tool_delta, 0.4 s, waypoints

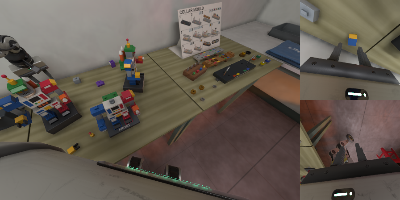R 529 275 118, -14 98 -15, 73 0 -69, 33. L -573 392 420, -14 98 14, -68 0 -73, 47. Base. Head 12 54. Camera 457, 0 81 59, 100 0 0

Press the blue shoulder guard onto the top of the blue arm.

R500500500 L495508523497498485500 B500500500
